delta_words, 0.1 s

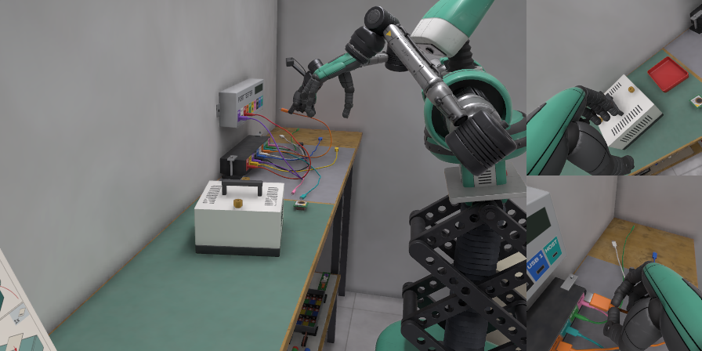R 98 377 1906, -49 87 6, 21 5 98, 0, tips 18 37 106, 19 53 107, 7 45 63, -10 43 56, -22 41 51. L 151 231 1211, 0 100 0, 97 0 -26, 61, tips 15 -9 125, 21 -85 126, 4 -85 125, -12 -86 122, -27 -87 110. Base. Camera 538, 0 30 95, 100 -1 0

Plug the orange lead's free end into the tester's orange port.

R left 20 up 16 near 46 tipnear 1 ccw 2 tipright 1t501505497i501495497m500500500r500500500l501500501 L right 0 open 1t500500500i500501500m500500500r500500500l500500500 B500500500
